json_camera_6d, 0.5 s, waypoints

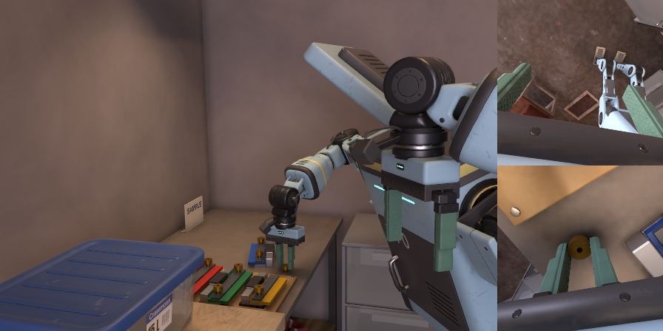R 113 299 1531, 4 98 18, -82 -7 56, 24. L 220 105 661, 4 98 17, -21 -16 96, 110. Base. Camera 589, -3 -98 -17
{"right": {"position": [0.113, 0.299, 1.531], "rotation": [-0.564, 0.168, -0.808, -0.825, -0.073, 0.561], "gripper": 0.024}, "left": {"position": [0.220, 0.105, 0.661], "rotation": [-0.977, 0.073, -0.203, -0.212, -0.157, 0.965], "gripper": 0.110}, "base": [0.000, 0.000, 0.000]}

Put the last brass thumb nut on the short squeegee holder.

{"right": {"position": [0.108, 0.255, 1.521], "rotation": [-0.520, 0.172, -0.837, -0.854, -0.064, 0.517], "gripper": 0.000}, "left": {"position": [0.220, 0.105, 0.661], "rotation": [-0.977, 0.073, -0.203, -0.212, -0.157, 0.965], "gripper": 0.110}, "base": [0.000, 0.000, 0.000]}
